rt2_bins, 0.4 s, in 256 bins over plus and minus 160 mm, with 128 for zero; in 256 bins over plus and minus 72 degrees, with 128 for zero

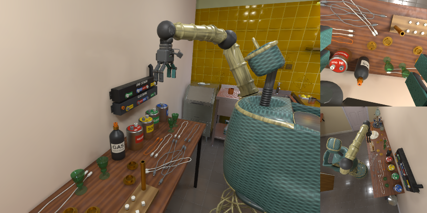R 504 188 624, 0 0 -100, 0 100 0, 112. Base. Camera 46 934 804, 51 -78 -35, -84 -55 1

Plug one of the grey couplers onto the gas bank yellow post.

0 129 102 101 129 128 130 94 128 128 128
